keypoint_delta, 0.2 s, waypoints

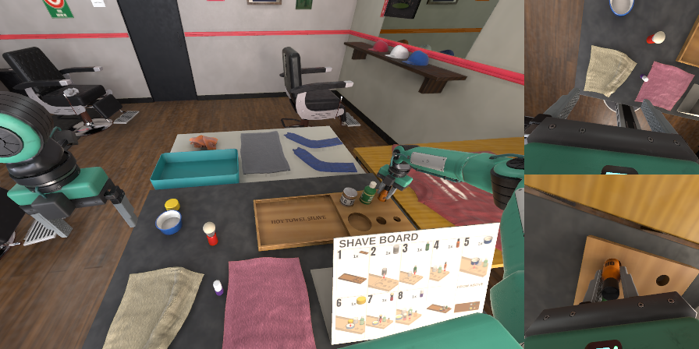R 535 640 604, 0 100 0, 55 0 -83, 29. L -317 328 227, 0 100 0, 98 0 19, 110. Base. Head -11 41. Camera 699, 0 66 75, 100 0 0

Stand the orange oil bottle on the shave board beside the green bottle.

R501500499515499476483499524 L500500500500499499500500499 B500500500
